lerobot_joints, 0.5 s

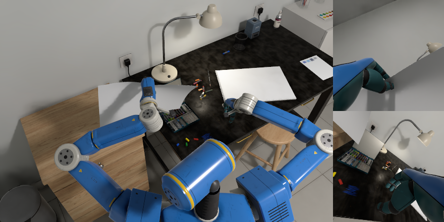R joints 65 85 -49 120 -107 74 -126, 551 -265 182, 0 0 -100, 100 0 0, 47, tips 15 16 125, 21 77 125, 4 78 125. L joints 86 65 -45 128 29 -89 74, 580 111 431, 79 0 -62, -62 0 -79, 0, tips 12 -42 124, 17 -52 126, 6 -45 63. Torso joints 448. Base. Camera -281 170 1252, 65 -10 -75, -17 -98 -2
{"right_j1.pos": 64.9, "right_j2.pos": 85.4, "right_j3.pos": -48.6, "right_j4.pos": 120.2, "right_j5.pos": -107.1, "right_j6.pos": 73.8, "right_j7.pos": -126.0, "right_grip.pos": 49, "right_thumb_x.pos": 15.1, "right_thumb_y.pos": 16.1, "right_thumb_z.pos": 124.6, "right_index_x.pos": 21.1, "right_index_y.pos": 77.3, "right_index_z.pos": 125.0, "right_middle_x.pos": 4.0, "right_middle_y.pos": 78.0, "right_middle_z.pos": 125.1, "left_j1.pos": 86.0, "left_j2.pos": 64.6, "left_j3.pos": -44.9, "left_j4.pos": 128.2, "left_j5.pos": 29.1, "left_j6.pos": -88.7, "left_j7.pos": 73.6, "left_grip.pos": 0, "left_thumb_x.pos": 12.1, "left_thumb_y.pos": -42.4, "left_thumb_z.pos": 124.2, "left_index_x.pos": 16.5, "left_index_y.pos": -51.7, "left_index_z.pos": 125.7, "left_middle_x.pos": 6.3, "left_middle_y.pos": -44.8, "left_middle_z.pos": 62.8, "t1.pos": 448.0, "forward.pos": 0.0, "left.pos": 0.0, "turn_left.pos": 0.0}

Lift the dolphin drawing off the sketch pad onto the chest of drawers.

{"right_j1.pos": 64.9, "right_j2.pos": 85.4, "right_j3.pos": -48.6, "right_j4.pos": 120.2, "right_j5.pos": -107.1, "right_j6.pos": 73.9, "right_j7.pos": -126.0, "right_grip.pos": 49, "right_thumb_x.pos": 15.3, "right_thumb_y.pos": 15.8, "right_thumb_z.pos": 123.7, "right_index_x.pos": 21.0, "right_index_y.pos": 77.5, "right_index_z.pos": 125.0, "right_middle_x.pos": 3.9, "right_middle_y.pos": 78.2, "right_middle_z.pos": 125.5, "left_j1.pos": 81.2, "left_j2.pos": 68.3, "left_j3.pos": -45.0, "left_j4.pos": 128.3, "left_j5.pos": 23.7, "left_j6.pos": -84.3, "left_j7.pos": 74.6, "left_grip.pos": 0, "left_thumb_x.pos": 17.0, "left_thumb_y.pos": -63.0, "left_thumb_z.pos": 115.6, "left_index_x.pos": 20.6, "left_index_y.pos": -30.5, "left_index_z.pos": 116.1, "left_middle_x.pos": 6.4, "left_middle_y.pos": -44.8, "left_middle_z.pos": 62.7, "t1.pos": 448.0, "forward.pos": -0.1, "left.pos": -0.2, "turn_left.pos": 0.0}
